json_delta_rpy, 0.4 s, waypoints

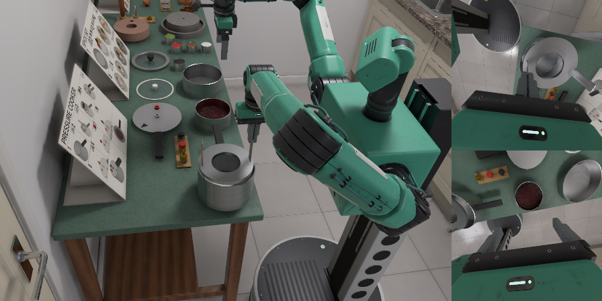R 422 -445 1202, 0 0 -100, 0 -100 0, 110. L 373 -78 1100, -1 0 -100, 100 3 -1, 2. Camera 622 800 1874, -14 -72 -68, -99 14 6

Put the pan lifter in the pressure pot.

{"right": {"position": {"x": -0.3, "y": -0.3, "z": 0.0}, "rotation": {"roll": -0.1, "pitch": -0.1, "yaw": 0.0}}, "left": {"position": {"x": -5.6, "y": -13.9, "z": -9.7}, "rotation": {"roll": 0.1, "pitch": -0.5, "yaw": 0.5}, "grip": 0.00}}
